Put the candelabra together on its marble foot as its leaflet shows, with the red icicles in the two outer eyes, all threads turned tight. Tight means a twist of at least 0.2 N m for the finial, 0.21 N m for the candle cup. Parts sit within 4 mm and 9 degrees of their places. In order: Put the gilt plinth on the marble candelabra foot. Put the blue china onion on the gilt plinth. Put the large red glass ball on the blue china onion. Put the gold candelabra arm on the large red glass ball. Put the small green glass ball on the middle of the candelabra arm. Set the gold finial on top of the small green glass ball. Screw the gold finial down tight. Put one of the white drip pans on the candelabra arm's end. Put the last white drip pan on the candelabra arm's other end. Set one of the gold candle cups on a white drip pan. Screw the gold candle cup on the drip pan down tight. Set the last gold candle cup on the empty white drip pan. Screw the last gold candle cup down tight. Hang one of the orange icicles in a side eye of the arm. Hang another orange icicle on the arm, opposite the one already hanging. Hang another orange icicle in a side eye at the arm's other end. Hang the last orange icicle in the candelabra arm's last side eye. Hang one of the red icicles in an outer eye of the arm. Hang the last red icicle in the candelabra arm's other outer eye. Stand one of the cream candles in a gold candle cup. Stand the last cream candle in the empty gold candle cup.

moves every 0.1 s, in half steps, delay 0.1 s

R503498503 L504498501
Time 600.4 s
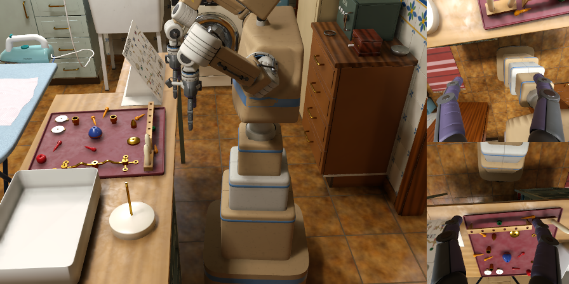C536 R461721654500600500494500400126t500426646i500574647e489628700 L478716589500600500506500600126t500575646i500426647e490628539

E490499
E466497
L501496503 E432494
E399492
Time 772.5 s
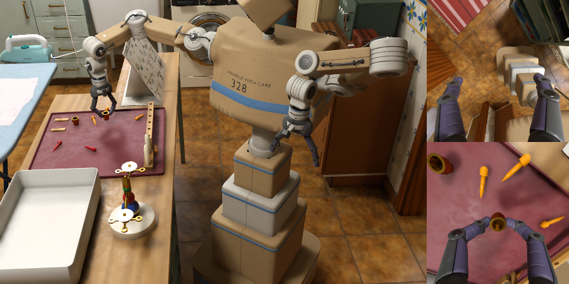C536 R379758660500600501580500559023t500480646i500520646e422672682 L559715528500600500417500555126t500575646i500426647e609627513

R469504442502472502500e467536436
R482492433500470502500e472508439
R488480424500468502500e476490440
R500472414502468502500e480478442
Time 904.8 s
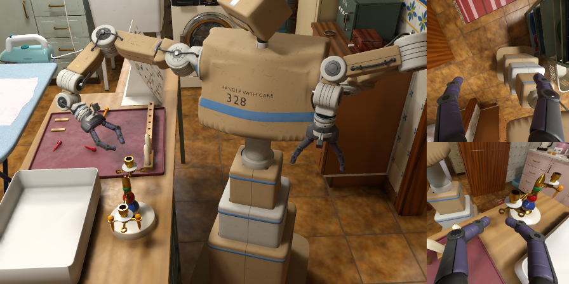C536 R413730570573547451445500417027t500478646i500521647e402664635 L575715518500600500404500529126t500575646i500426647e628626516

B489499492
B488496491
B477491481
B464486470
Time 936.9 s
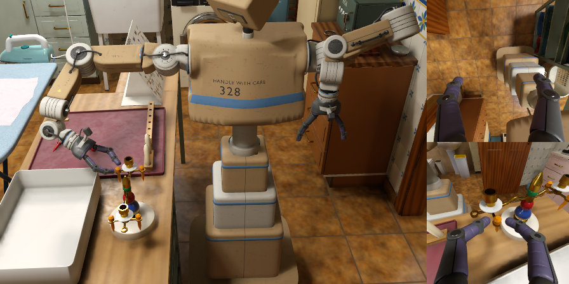C536 R411735546584547472468500405027t500478646i500521646e385667610 L586715552500600500400500499126t500575646i500426647e635626568

R457472588507486527500
R460490605509480536500
R456506612509470541500
R450514609509460544500
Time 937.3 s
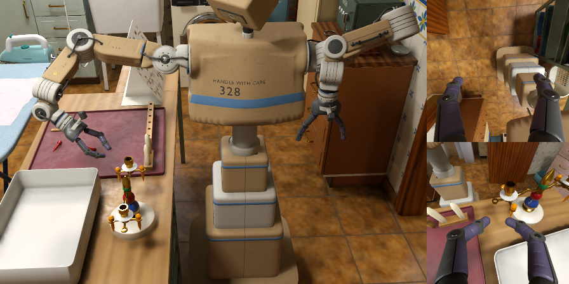C536 R401732565574565483478499402027t500478646i500521646e388652614 L586715552500600500400500499126t500575646i500426647e635626568

R447522598505452545500
R446528588502446545500
R446532583496442545500
R445534575492440544500e518460496
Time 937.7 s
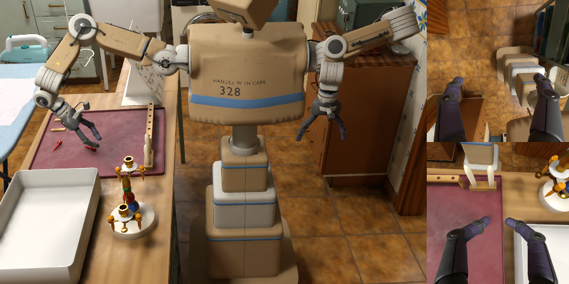C536 R391737583555583503507499400027t500478646i500521646e391643611 L586715552500600500400500499126t500575646i500426647e635626568

R444536571488436542500
R442538570484434541500
R439540570478434538500
R434538572473434535500
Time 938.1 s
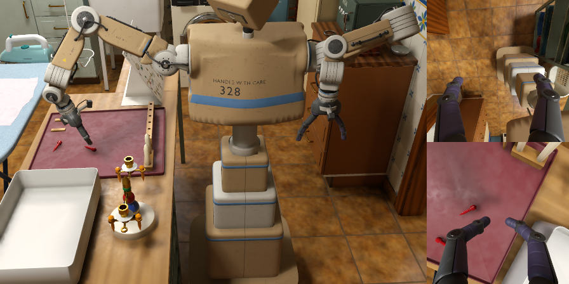C536 R376746599521597513555499417027t500478646i500521646e395635614 L586715552500600500400500499126t500575646i500426647e635626568

R428536578471434531500
R419534581471436525500
R412524582476444518500
R407514579481452512500
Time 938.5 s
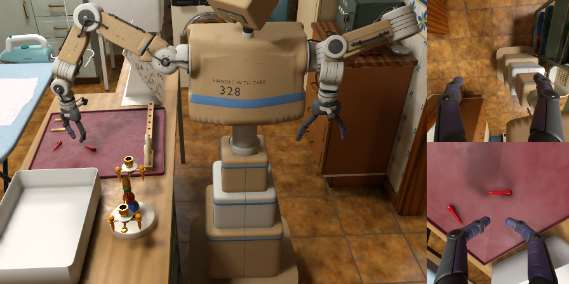C536 R362754612501600500584499446027t500478646i500521646e395637622 L586715552500600500400500499126t500575646i500426647e635626568

R408508572489462508500
R420506561496474504500
R443510541499484501500
R466514525500490503500
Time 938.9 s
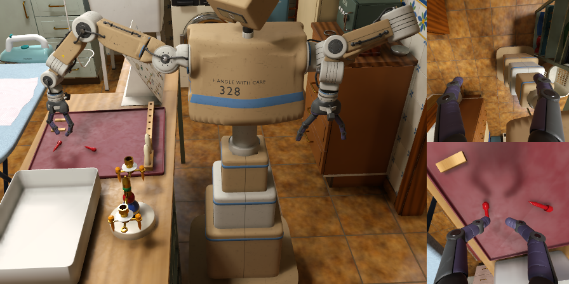C536 R343756627498599490596499471027t500478646i500521646e391648627 L585715552500600500400500499126t500575646i500426647e635626567

R484512512
hold
hold
hold
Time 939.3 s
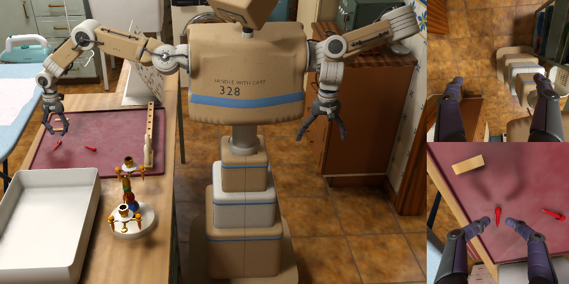C536 R338759630497599490597500475027t500478646i500521646e389654628 L586715552500600500400500499126t500575646i500426647e636626568

hold
hold
R503496500
hold
hold
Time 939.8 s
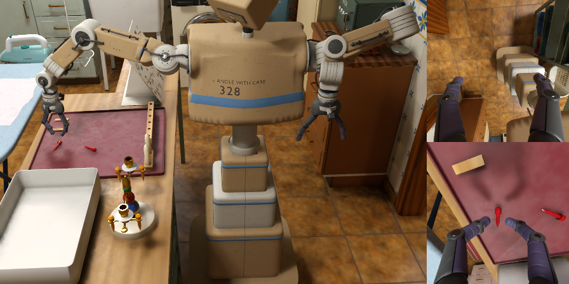C536 R338759630497599490597500475027t500478646i500521646e389654627 L586715552500600500400500499126t500575646i500426647e635626567

hold
R503516500
R503534500499500499500
R500544500
R500540500
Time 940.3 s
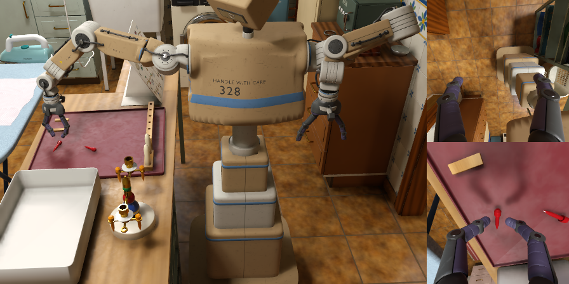C536 R338762630498599490597500475027t500478646i500521646e388657628 L586715552500600500400500499126t500575646i500426647e635626567

R501530499
R503520500
hold
R501500501
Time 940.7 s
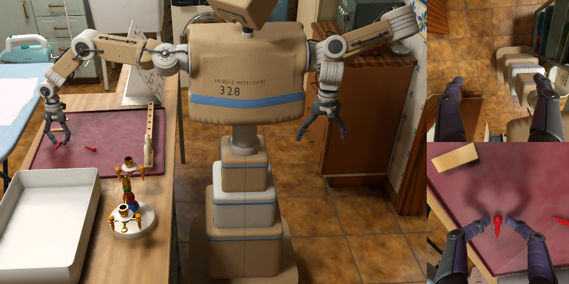C536 R338770629498599490597499475026t500478646i500521646e387664627 L586715552500600500400500499126t500575646i500426647e636626568

hold
Rt500504500i500496500
hold
hold
Rt500504500i500496500
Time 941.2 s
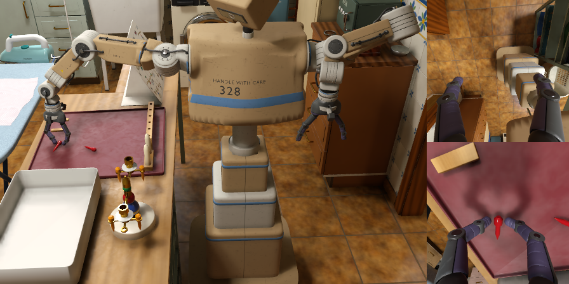C536 R338770629498599490597500475021t500481646i500519646e387664627 L586715552500600500400500499126t500575646i500426647e635626567

Rt500504500i500496500
Rt500504500i500496500
Rt500504500i500496500
Rt500501499i500498499
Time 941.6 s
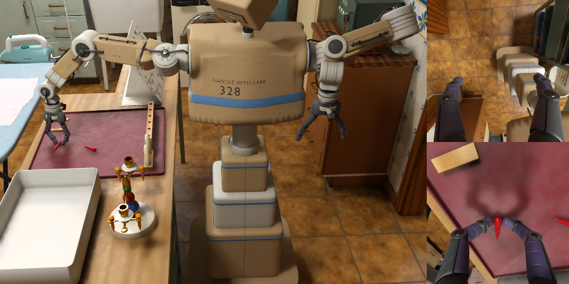C536 R338770629497599490597500475015t500484646i500516646e387664627 L586715552500600500400500499126t500575646i500426647e635626567

Rt500505498i500492497
Rt500509496i500486494
Rt500510496i500485494
Rt500510496
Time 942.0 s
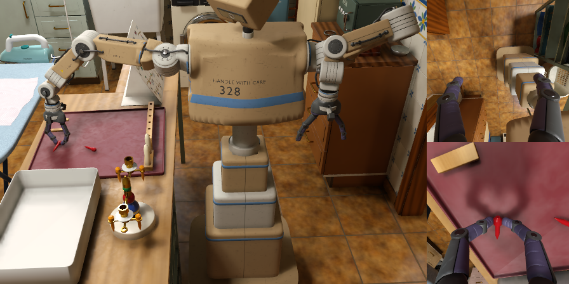C536 R338770629498599490597500475013t500485645i500514646e387664627 L586715552500600500400500499126t500575646i500426647e635626567

hold
hold
R503474503
R504448501
R507418502
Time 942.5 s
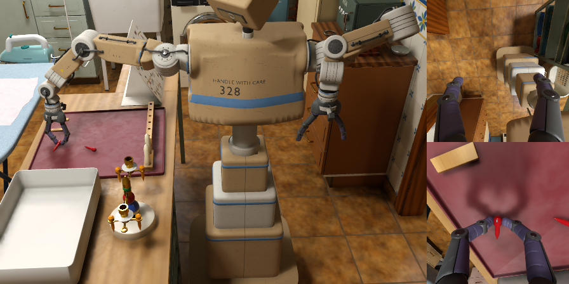C536 R338767629498599490597500475012t500485645i500514646e388660627 L585715552500600500400500499126t500575646i500426647e635626567

R517402500
R547410497
R572436491
R569460491
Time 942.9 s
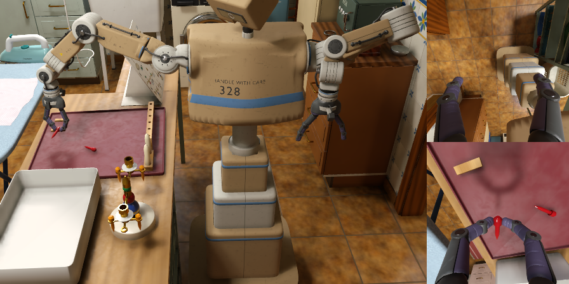C536 R342752629497599490597500475012t500485645i500514646e392645627 L586715552500600500400500499126t500575646i500426647e635626567

R551476495
R527490499
hold
R503496503
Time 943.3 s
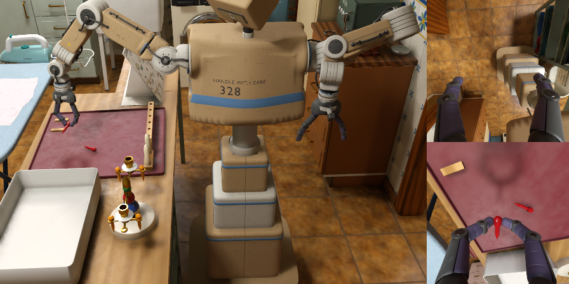C536 R353747627497599490597500475012t500485645i500514646e397635628 L586715552500600500400500499126t500575646i500426647e635626567

hold
hold
B502503495
B506508486
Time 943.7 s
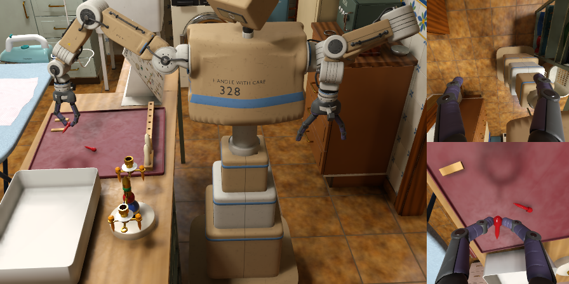C536 R353746627498599490597500475012t500485645i500514646e397635628 L586715552500600500400500499126t500575646i500426647e636626567

B509513475
B513519465
B517524455
B521529445
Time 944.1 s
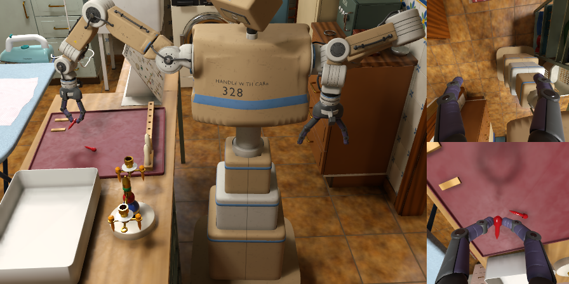C536 R359747635497599490595500469012t500485645i500514646e403635633 L586715545500600500400500506126t500575646i500426647e637626557

B525533437
B528536430
B529538426
B531541420
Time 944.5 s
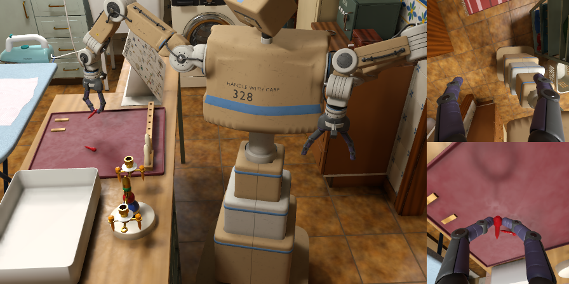C536 R378746654495599490588500453012t500485645i500514646e420635644 L586715526500600500403500523126t500575646i500426647e638626529

B532542418
B533543417
B533543417
B534543416
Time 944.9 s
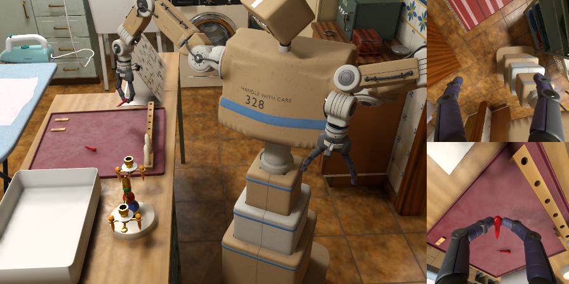C536 R407746674493599492575500434012t500485645i500514646e446635654 L580715501500600500411500545126t500575646i500426647e631626492

B531540422
B530539425
B527536430
B524533437
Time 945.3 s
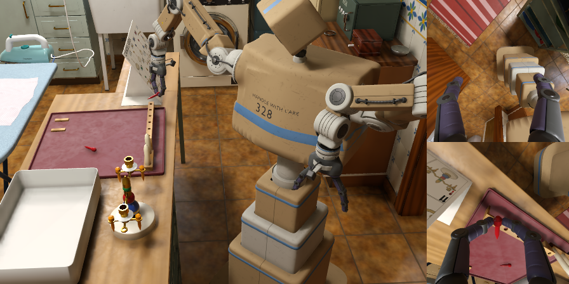C536 R445746688491599494555500417012t500485645i500514646e480635659 L567715476500600500425500566126t500575646i500426647e612626451

B521529446
B518524454
B514519464
B510514474
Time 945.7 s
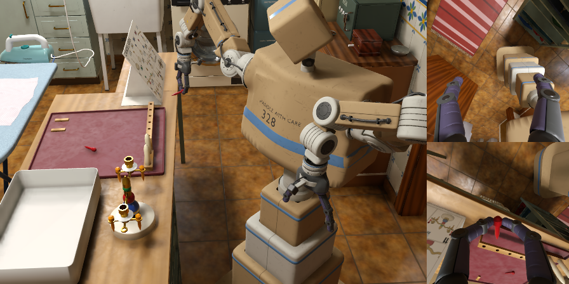C536 R468746691490599495542500409012t500485645i500514646e497635657 L556716463500600500436500577126t500575646i500426647e598626433

B505508485
hold
hold
hold
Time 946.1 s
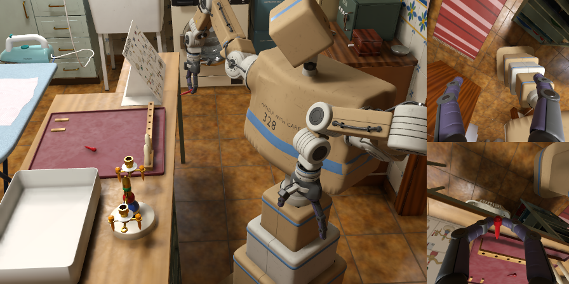C536 R473746691490599496538500408012t500485645i500514646e500635656 L554715460500600500439500579126t500575646i500426647e596626430

hold
hold
hold
hold
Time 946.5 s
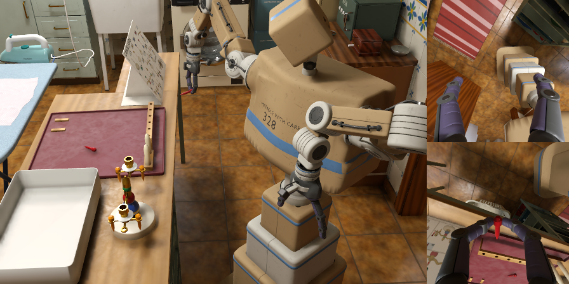C536 R473746691490599496538500408012t500485645i500514646e500635656 L554715460500600500439500579126t500575646i500426647e596626430

hold
hold
hold
R494490483503510494500
R485484461506524485500
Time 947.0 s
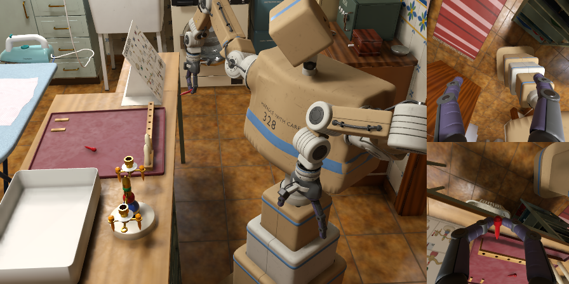C536 R473746691491599496538500407012t500485645i500514646e500635656 L554715460500600500439500579126t500575646i500426647e596626430

R474476437507538475500
R466470419506550467500
R462466406503558461500
R461464396499562460500
